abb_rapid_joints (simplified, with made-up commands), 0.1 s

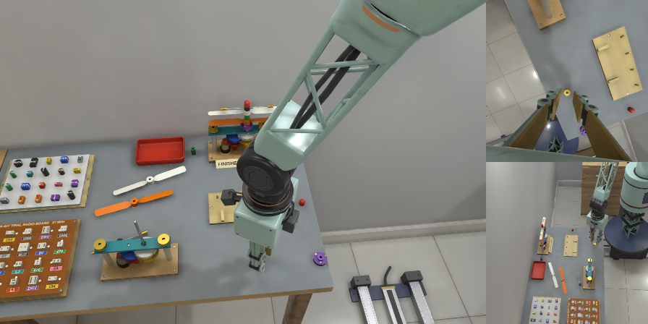R joints 64 45 115 0 20 -4, 332 -625 62, 0 0 -100, -87 -50 0, 34. Torso joints 155. Base. Camera 600 -331 879, -37 -51 -78, -81 58 1
MoveAbsJ [64.3,45.3,115.0,0.5,19.7,-4.4], v10, fine, tool0;
g_MoveTo 33.8;
Set_torso [154.6];
Set_base [0.0,0.0,0.0];

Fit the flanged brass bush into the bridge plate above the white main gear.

MoveAbsJ [64.3,45.6,114.9,0.4,19.5,-4.2], v20, fine, tool0;
